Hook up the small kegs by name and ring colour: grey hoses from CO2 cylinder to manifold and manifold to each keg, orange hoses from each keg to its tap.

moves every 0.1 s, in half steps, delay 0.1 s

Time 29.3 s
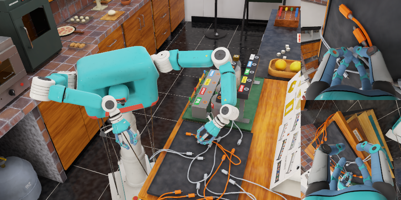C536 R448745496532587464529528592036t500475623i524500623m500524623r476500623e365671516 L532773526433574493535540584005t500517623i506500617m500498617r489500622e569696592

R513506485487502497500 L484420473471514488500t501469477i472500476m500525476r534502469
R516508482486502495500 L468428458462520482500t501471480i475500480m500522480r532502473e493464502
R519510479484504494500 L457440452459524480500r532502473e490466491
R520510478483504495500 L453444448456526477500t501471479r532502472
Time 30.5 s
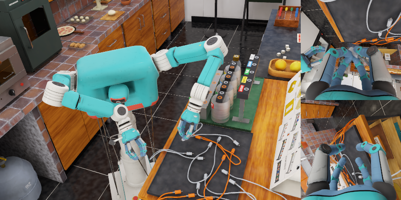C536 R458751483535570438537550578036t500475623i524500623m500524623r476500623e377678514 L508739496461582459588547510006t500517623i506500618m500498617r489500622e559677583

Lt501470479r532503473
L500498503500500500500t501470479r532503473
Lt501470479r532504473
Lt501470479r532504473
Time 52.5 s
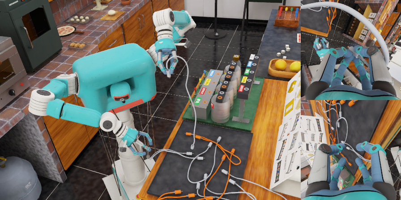C536 R468743487571569486465551579036t500475623i524500623m500524623r476500623e364679503 L497654499497573432578459453005t500517623i506500617m500499617r490500622e522647596

hold
hold
hold
hold
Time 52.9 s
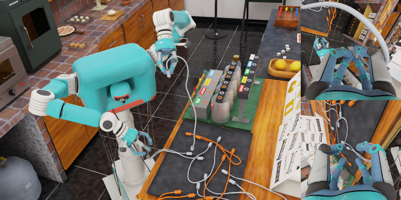C536 R468743487571569486465551579036t500475623i524500623m500524623r476500623e364679503 L497654499497573432578459453005t500517623i506500617m500499617r490500622e522647596

hold
hold
hold
hold
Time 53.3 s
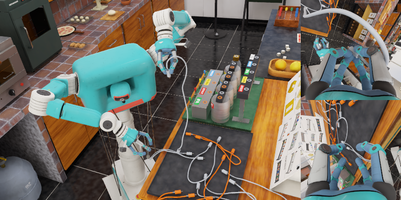C536 R468743487571569486465551579036t500475623i524500623m500524623r476500623e364679503 L497654499497573432578459453005t500517623i506500617m500499617r490500622e522647596

hold
hold
hold
hold
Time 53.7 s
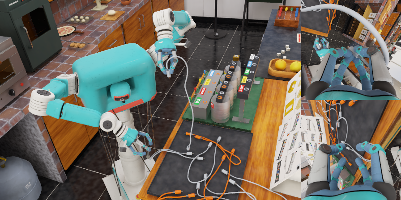C536 R468743487571569486465551579036t500475623i524500623m500524623r476500623e364679503 L497654499497573432578459453005t500517623i506500617m500499617r490500622e522647596

hold
hold
hold
hold
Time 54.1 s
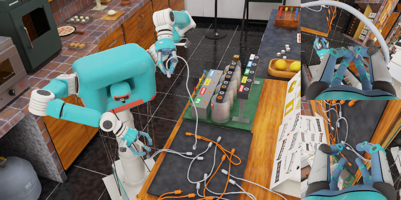C536 R468743487571569486465551579036t500475623i524500623m500524623r476500623e364679503 L497654499497573432578459453005t500517623i506500617m500499617r490500622e522647596

hold
hold
hold
hold
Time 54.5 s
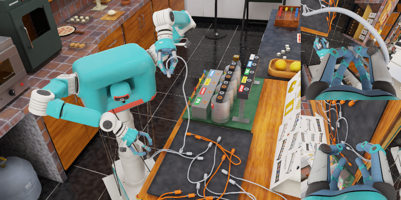C536 R468743487571569486465551579036t500475623i524500623m500524623r476500623e364679503 L497654499497573432578459453005t500517623i506500617m500499617r490500622e522647596

hold
hold
hold
hold
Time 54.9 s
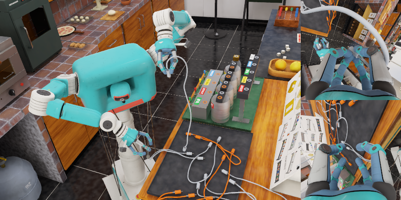C536 R468743487571569486465551579036t500475623i524500623m500524623r476500623e364679503 L497654499497573432578459453005t500517623i506500617m500499617r490500622e522647596

hold
hold
hold
hold
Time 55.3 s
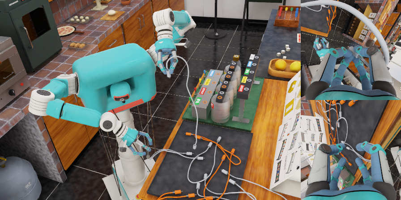C536 R468743487571569486465551579036t500475623i524500623m500524623r476500623e364679503 L497654499497573432578459453005t500517623i506500617m500499617r490500622e522647596

hold
hold
hold
hold
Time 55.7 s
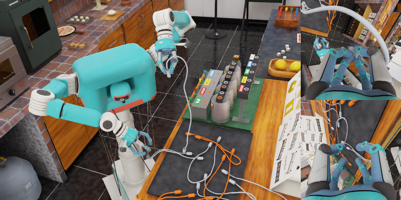C536 R468743487571569486465551579036t500475623i524500623m500524623r476500623e364679503 L497654499497573432578459453005t500517623i506500617m500499617r490500622e522647596

hold
hold
hold
hold
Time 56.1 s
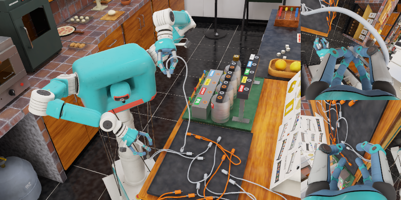C536 R468743487571569486465551579036t500475623i524500623m500524623r476500623e364679503 L497654499497573432578459453005t500517623i506500617m500499617r490500622e522647596

hold
hold
hold
hold
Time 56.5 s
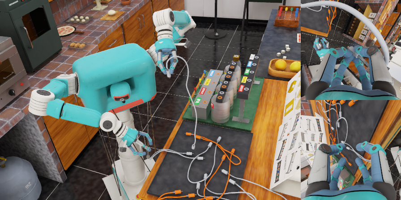C536 R468743487571569486465551579036t500475623i524500623m500524623r476500623e364679503 L497654499497573432578459453005t500517623i506500617m500499617r490500622e522647596

hold
hold
hold
hold
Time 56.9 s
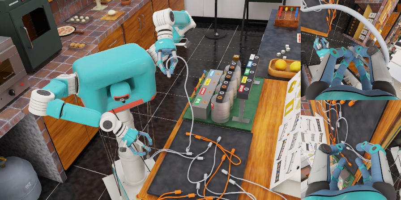C536 R468743487571569486465551579036t500475623i524500623m500524623r476500623e364679503 L497654499497573432578459453005t500517623i506500617m500499617r490500622e522647596

hold
hold
hold
hold
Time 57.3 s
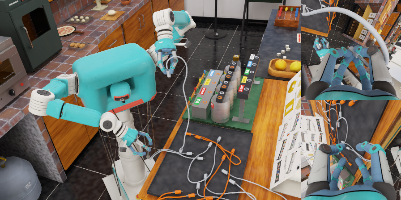C536 R468743487571569486465551579036t500475623i524500623m500524623r476500623e364679503 L497654499497573432578459453005t500517623i506500617m500499617r490500622e522647596

hold
hold
hold
hold
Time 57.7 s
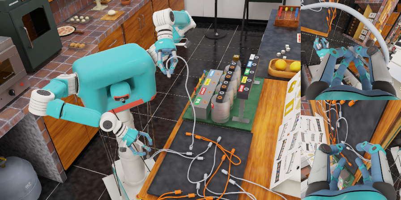C536 R468743487571569486465551579036t500475623i524500623m500524623r476500623e364679503 L497654499497573432578459453005t500517623i506500617m500499617r490500622e522647596

hold
hold
hold
hold
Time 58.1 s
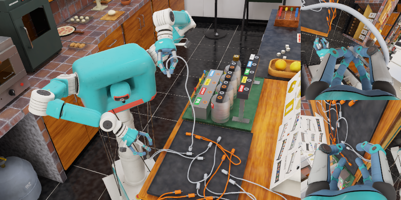C536 R468743487571569486465551579036t500475623i524500623m500524623r476500623e364679503 L497654499497573432578459453005t500517623i506500617m500499617r490500622e522647596

hold
hold
hold
hold
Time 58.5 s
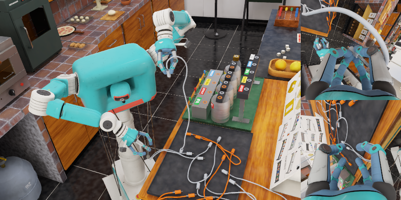C536 R468743487571569486465551579036t500475623i524500623m500524623r476500623e364679503 L497654499497573432578459453005t500517623i506500617m500499617r490500622e522647596

hold
hold
hold
hold
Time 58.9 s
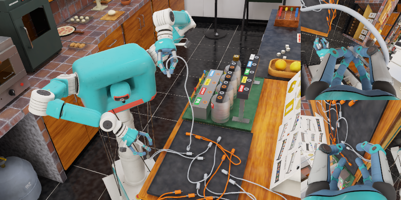C536 R468743487571569486465551579036t500475623i524500623m500524623r476500623e364679503 L497654499497573432578459453005t500517623i506500617m500499617r490500622e522647596

hold
hold
hold
hold
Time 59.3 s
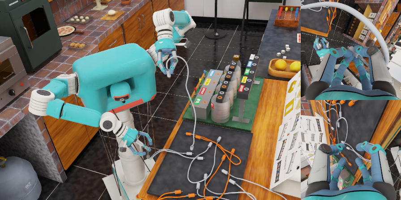C536 R468743487571569486465551579036t500475623i524500623m500524623r476500623e364679503 L497654499497573432578459453005t500517623i506500617m500499617r490500622e522647596

hold
hold
hold
hold
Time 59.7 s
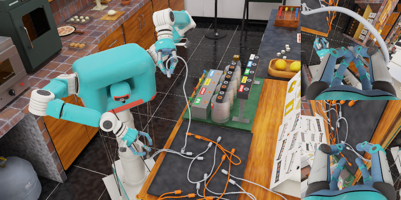C536 R468743487571569486465551579036t500475623i524500623m500524623r476500623e364679503 L497654499497573432578459453005t500517623i506500617m500499617r490500622e522647596

hold
hold
hold
hold
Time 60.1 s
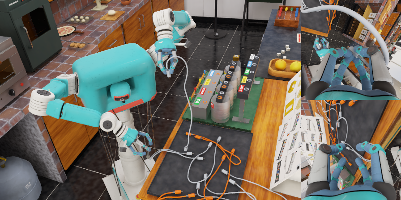C536 R468743487571569486465551579036t500475623i524500623m500524623r476500623e364679503 L497654499497573432578459453005t500517623i506500617m500499617r490500622e522647596

hold
hold
hold
hold
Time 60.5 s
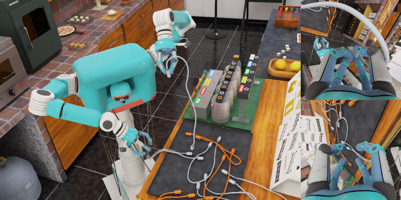C536 R468743487571569486465551579036t500475623i524500623m500524623r476500623e364679503 L497654499497573432578459453005t500517623i506500617m500499617r490500622e522647596

hold
hold
hold
hold
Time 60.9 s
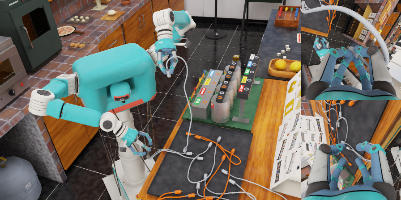C536 R468743487571569486465551579036t500475623i524500623m500524623r476500623e364679503 L497654499497573432578459453005t500517623i506500617m500499617r490500622e522647596

hold
hold
hold
hold
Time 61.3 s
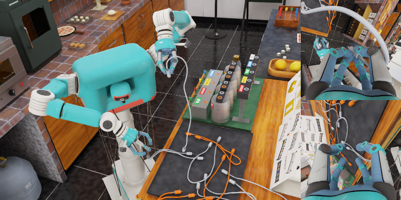C536 R468743487571569486465551579036t500475623i524500623m500524623r476500623e364679503 L497654499497573432578459453005t500517623i506500617m500499617r490500622e522647596

hold
hold
hold
hold
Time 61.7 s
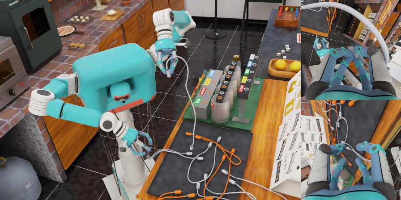C536 R468743487571569486465551579036t500475623i524500623m500524623r476500623e364679503 L497654499497573432578459453005t500517623i506500617m500499617r490500622e522647596

hold
hold
L497500500
L496502499
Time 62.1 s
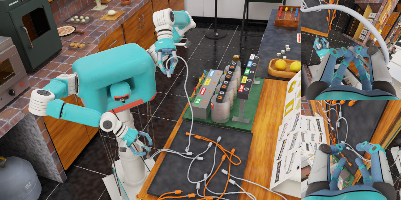C536 R468743487571569486465551579036t500475623i524500623m500524623r476500623e364679503 L497654499497573432578459453005t500517623i506500617m500499617r490500622e522647596

L490508496
L486512495
L481518491
L480520490
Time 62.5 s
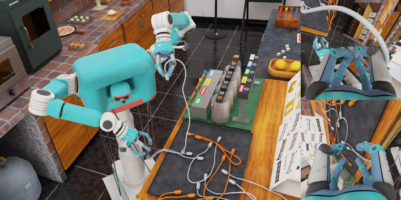C536 R468743487571569486465551579036t500475623i524500623m500524623r476500623e364679503 L495657497497573432578459453005t500517623i506500617m500499617r490500622e522648595

L479522487
L477524487
L474526487
L475526486
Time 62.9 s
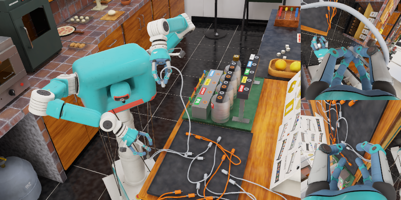C536 R468743487571569486465551579036t500475623i524500623m500524623r476500623e364679503 L489664493497573432578460453005t500517623i506500617m500499617r490500622e520649592

L477524487
L478522489
L483518493
L487514494e491500498
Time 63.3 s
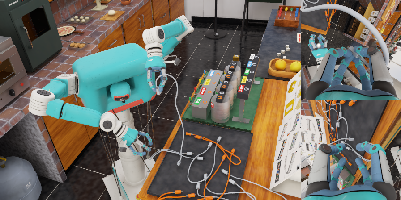C536 R468743487571569486465551579036t500475623i524500623m500524623r476500623e364679503 L485669491497573432578460453005t500517623i506500617m500499617r490500622e519650589

L490508496
L491502498
hold
L499498501
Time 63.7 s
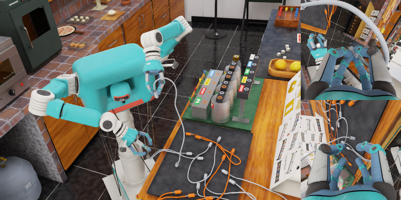C536 R468743487571569486465551579036t500475623i524500623m500524623r476500623e364680503 L483671489497573432578460453005t500517623i506500617m500499617r490500622e517650588

hold
hold
hold
hold
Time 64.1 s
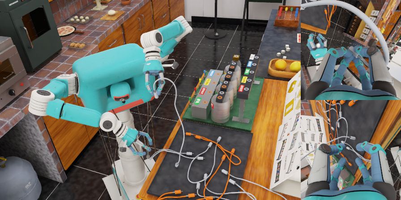C536 R468743487571569486465551579036t500475623i524500623m500524623r476500623e364680503 L483671489497573432578460453005t500517623i506500617m500499617r490500622e517650588

hold
hold
hold
hold
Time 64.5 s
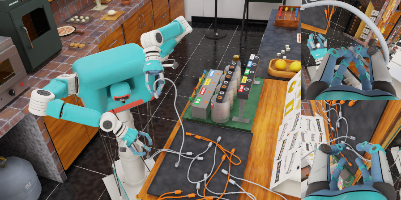C536 R468743487571569486465551579036t500475623i524500623m500524623r476500623e364680503 L483671489497573432578460453005t500517623i506500617m500499617r490500622e517650588

hold
hold
hold
hold
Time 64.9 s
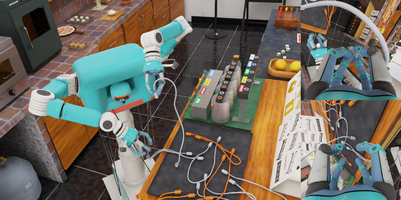C536 R468743487571569486465551579036t500475623i524500623m500524623r476500623e364680503 L483671489497573432578460453005t500517623i506500617m500499617r490500622e517650588

hold
hold
hold
hold
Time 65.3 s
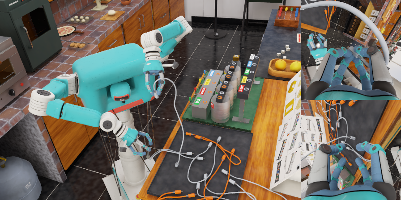C536 R468743487571569486465551579036t500475623i524500623m500524623r476500623e364680503 L483671489497573432578460453005t500517623i506500617m500499617r490500622e517650588

hold
hold
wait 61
R515514498509498502500
R532534494519496503500
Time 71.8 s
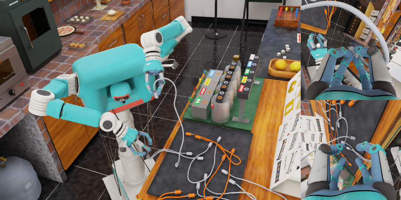C536 R469745487570570488465549580036t500475623i524500623m500524623r476500623e365681502 L483671490497573432578459453005t500517623i506500617m500499617r490500622e517650588

R546550490529494504500
R553558488533494505500
R552560490533494505500
R550554491530494505500
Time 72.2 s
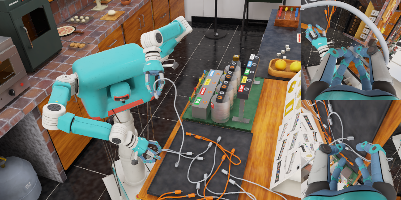C536 R480758485567573509459527587036t500475623i524500623m500524623r476500623e376702499 L483671489497573432578460453005t500517623i506500617m500499617r490500622e517650588

R541544493524496506500
R531532495519496506500
R515516498510498504500
hold
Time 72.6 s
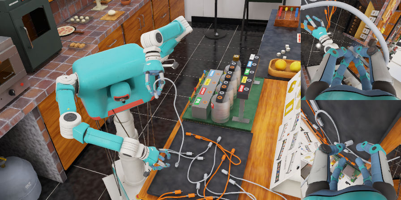C536 R487765484564574522455512589036t500475623i524500623m500524623r476500623e387712501 L484671489497573432578460453005t500517623i506500617m500499617r490500622e517650588

hold
hold
R500496500
hold
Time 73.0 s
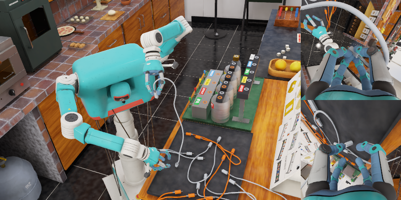C536 R487766484564574522456512589036t500475623i524500623m500524623r476500623e388713501 L483671489497573432578460453005t500517623i506500617m500499617r490500622e517650588

hold
hold
hold
hold
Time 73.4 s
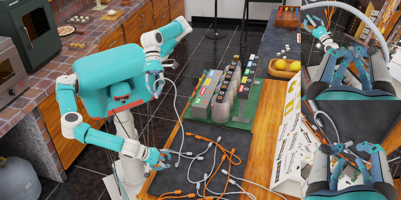C536 R487765484564574522456512589036t500475623i524500623m500524623r476500623e388713501 L483671489497573432578460453005t500517623i506500617m500499617r490500622e517650588

hold
hold
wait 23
R502500504
R511514512500502500500
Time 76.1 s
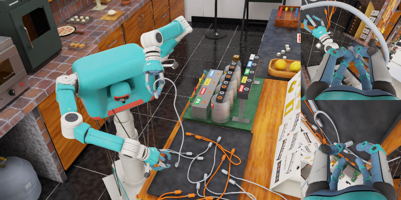C536 R487765483564574522456512589036t500475623i524500623m500524623r476500623e388713501 L483671489497573432578460453005t500517623i506500617m500499617r490500622e517650588

R520530523501504501500
R529540528500506503500
R531540525500506503500
R528524517
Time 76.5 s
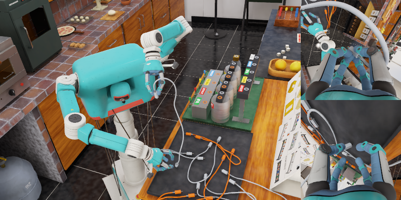C536 R491772487564574520458511590036t500475623i524500623m500524623r476500623e392715503 L483671489497573432578460453005t500517623i506500617m500499617r490500622e517650588

R520508504
R510498501
hold
hold
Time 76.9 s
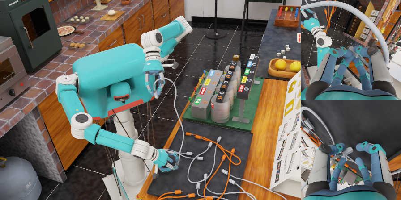C536 R495775489563575520459511591036t500475623i524500623m500524623r476500623e397718505 L483671489497573432578460453005t500517623i506500617m500499617r490500622e517650588

hold
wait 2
R501496501
hold
hold
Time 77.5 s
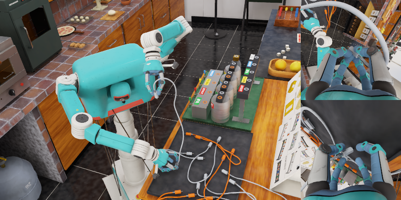C536 R496775489564575520459511591036t500475623i524500623m500524623r476500623e397718505 L483671489497573432578460453005t500517623i506500617m500499617r490500622e517650588

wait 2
R501496501t500503499i498500500m500498500r502500500
R504496501t500512499i490500500m500490500r510500500
R506498502t500512500i489500500m500489500r511500500
R504498501t500507500i493500500m500493500r507500500
Rt500509495i484500492m500484492r516500492
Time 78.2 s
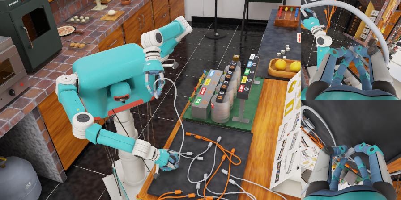C536 R497775489564575520459511591021t500483623i518500623m500518623r481500623e398718506 L483671489497573432578460453005t500517623i506500617m500499617r490500622e517650588

Rt500522483i469500475m500469475r534500473
Rt500530474i463500461m500462461r542500458
Rt500530474i470500468m500469467r541500458
Rr541500458
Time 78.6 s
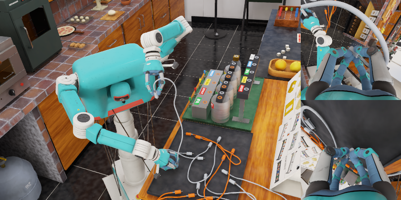C536 R497775489564575520459511591005t500487621i504500616m500506616r485500622e399718506 L483671489497573432578460453005t500517623i506500617m500499617r490500622e517650588

Rr541500457
hold
hold
hold
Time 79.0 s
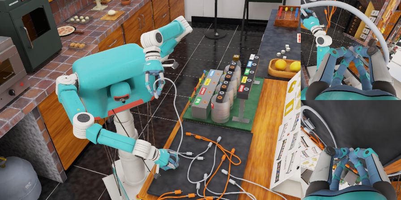C536 R497775489564575520459511591005t500487621i504500616m500506616r485500622e399718506 L483671489497573432578460453005t500517623i506500617m500499617r490500622e517650588

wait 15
Rt500528476r541500456
hold
hold
hold
hold
hold
hold
hold
hold
hold
hold
hold
R500472500 L507504495
R499446499499500501500 L515514489
R491426513496504504500 L520520483500498500500
R481418534491506508500 L523524480
